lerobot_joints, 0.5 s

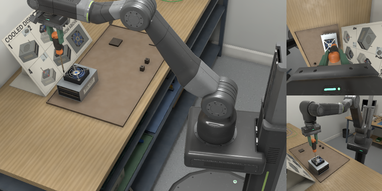R joints 8 49 34 0 97 -79, 701 -159 283, 0 0 -100, 94 -33 0, 33. Torso joints 465. Base. Camera 131 1134 1317, 13 -70 -70, -99 -15 -3
{"j1.pos": 8.2, "j2.pos": 49.0, "j3.pos": 34.3, "j4.pos": -0.2, "j5.pos": 96.6, "j6.pos": -78.7, "grip.pos": 30, "t1.pos": 465.1, "forward.pos": 0.0, "left.pos": 0.0, "turn_left.pos": 0.0}

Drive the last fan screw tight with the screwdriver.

{"j1.pos": 8.1, "j2.pos": 49.0, "j3.pos": 35.3, "j4.pos": -0.3, "j5.pos": 95.6, "j6.pos": -78.8, "grip.pos": 0, "t1.pos": 465.2, "forward.pos": -0.1, "left.pos": -0.1, "turn_left.pos": 0.0}
